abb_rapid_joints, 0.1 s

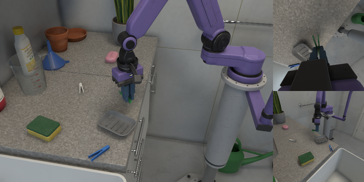R joints 1 -34 27 116 0 37 81, 418 180 74, 0 0 -100, -75 -66 0, 12. Camera 276 827 611, 13 -78 -61, -98 -18 1
MoveAbsJ [0.9,-33.5,26.7,116.1,-0.1,37.2,81.3], vmax, fine, tool0;
g_MoveTo 11.5;

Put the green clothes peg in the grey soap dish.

MoveAbsJ [-2.0,-35.7,31.5,109.9,-0.1,38.7,68.8], vmax, fine, tool0;
g_MoveTo 0.0;
